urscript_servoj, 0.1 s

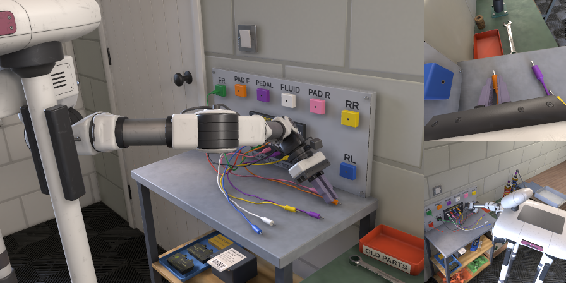R joints 73 91 -109 79 -126 91 117, 679 -491 17, -19 -68 -71, -96 26 1, 11. Torso joints 598. Camera -343 -784 572, 79 51 -34, 52 -85 -7
servoj([1.2744, 1.5958, -1.9003, 1.3790, -2.1973, 1.5849, 2.0357])
rq_move(230)
set_torso([0.598])

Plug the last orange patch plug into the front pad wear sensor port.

servoj([1.3263, 1.6499, -1.8759, 1.5052, -2.1814, 1.6087, 2.0316])
rq_move(255)
